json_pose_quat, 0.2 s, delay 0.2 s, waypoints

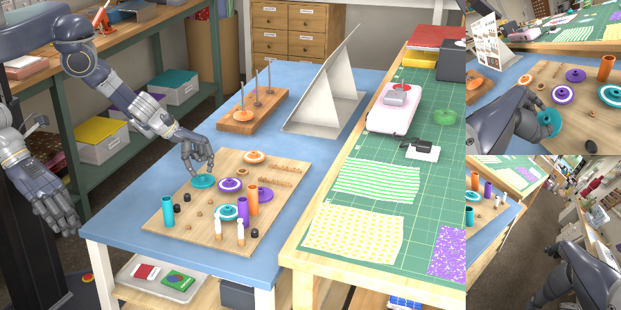R 457 -258 173, 0 0 -100, 100 0 0, 96, tips 15 -12 123, 21 106 124, 4 106 125, -13 107 122, -28 104 102. L 492 210 50, 30 -17 -94, -51 -86 0, 18, tips 15 -24 124, 15 -70 126, 6 -44 74, -10 -40 66, -21 -39 59. Base. Camera 1282 -827 808, -48 73 -48, 85 53 -5
{"right": {"position": [0.457, -0.258, 0.173], "rotation": [0.001, -0.707, -0.707, 0.000], "gripper": 0.096, "thumb": [0.015, -0.012, 0.123], "index": [0.021, 0.106, 0.124], "middle": [0.004, 0.106, 0.125], "ring": [-0.013, 0.107, 0.122], "little": [-0.028, 0.104, 0.102]}, "left": {"position": [0.492, 0.210, 0.050], "rotation": [0.046, 0.950, -0.261, 0.168], "gripper": 0.018, "thumb": [0.015, -0.024, 0.124], "index": [0.015, -0.070, 0.126], "middle": [0.006, -0.044, 0.074], "ring": [-0.010, -0.040, 0.066], "little": [-0.021, -0.039, 0.059]}, "base": [0.000, 0.000, 0.000]}

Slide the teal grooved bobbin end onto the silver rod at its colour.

{"left": {"position": [0.492, 0.210, 0.034], "gripper": 0.017, "index": [0.015, -0.069, 0.126], "little": [-0.021, -0.039, 0.058]}, "base": [0.000, -0.001, -0.001]}
